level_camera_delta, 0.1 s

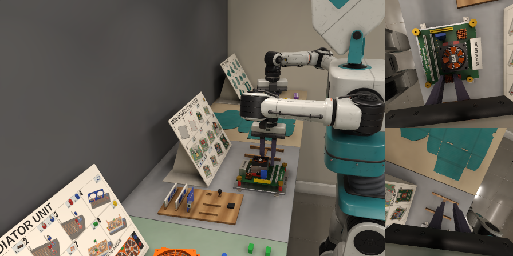R 342 553 1588, 0 100 0, 100 0 -9, 26. L 284 673 1347, 0 100 2, -95 0 31, 29. Base. Camera 722, -1 36 93, 100 3 0

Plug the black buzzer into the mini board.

R500500500500500500499 L500489500 B500500500
